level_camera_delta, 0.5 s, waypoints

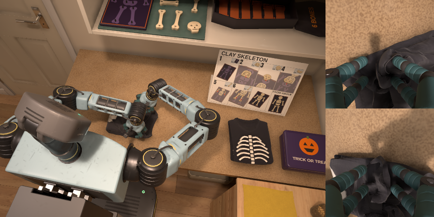R -106 1109 611, -37 92 7, 88 38 -28, 37, tips 19 -27 131, 19 26 131, -19 26 131, -19 -27 131. L -143 1112 472, -17 99 3, -84 -16 51, 37, tips 19 27 131, 19 -26 131, -19 -27 131, -19 26 131. Base. Camera 1164, 0 88 47, 100 0 0

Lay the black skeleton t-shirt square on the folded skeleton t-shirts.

R505471498498500488499t500501500i500500500m500500500r500500500 L500471500499498494498t500500500i500500500m500501500r500500500 B500500500
